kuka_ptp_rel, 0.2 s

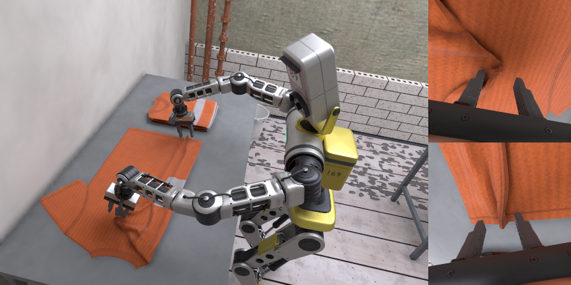R joints 91 25 -114 50 -68 86 -69, 536 -241 846, -26 0 -97, 97 1 -26, 47. L joints 75 27 -77 45 71 -70 -71, 652 269 835, 28 0 -96, 96 0 28, 47. Torso joints 378. Base. Camera 252 906 1778, 10 -77 -63, -97 -21 10

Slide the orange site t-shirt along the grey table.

R: PTP_REL {A1 0.32, A2 0.57, A3 0.27, A4 0.94, A5 -1.38, A6 -3.11, A7 0.45}
L: PTP_REL {A1 0.05, A2 -1.50, A3 0.08, A4 -1.69, A5 -1.37, A6 2.61, A7 0.18}
